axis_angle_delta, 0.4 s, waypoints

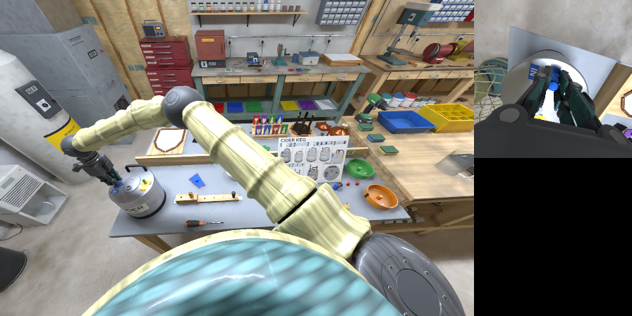R 730 386 228, 0 0 -100, 96 -29 0, 15. Base. Head -20 48. Camera 124 -26 866, 63 -23 -74, -34 -94 0

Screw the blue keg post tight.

position: -0.1 -0.1 0.0; rotation: 0.01 0.00 -1.00 48.6; gripper: 0.9
base: 0.0 0.0 0.0
head: 0.1 -0.1
